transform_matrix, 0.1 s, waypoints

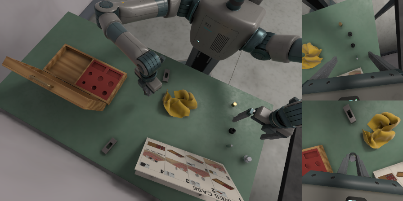R 570 -124 136, 0 0 -100, 26 97 0, 27. L 467 366 184, 0 0 -100, 0 100 0, 128. Base. Camera 841 49 900, -30 -16 -94, -57 82 4
right matrix: -0.965 0.261 -0.001 0.570 0.261 0.965 -0.003 -0.124 0.000 -0.003 -1.000 0.136; gripper: 0.027
left matrix: -1.000 -0.001 -0.001 0.467 -0.001 1.000 -0.002 0.366 0.001 -0.002 -1.000 0.184; gripper: 0.128
base: 0.000 0.000 0.000

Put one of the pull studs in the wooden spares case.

right matrix: -0.966 0.260 -0.001 0.570 0.260 0.965 -0.005 -0.122 -0.001 -0.005 -1.000 0.137; gripper: 0.017
left matrix: -1.000 -0.001 -0.001 0.466 -0.001 1.000 -0.001 0.367 0.001 -0.001 -1.000 0.184
base: 0.011 -0.045 0.016
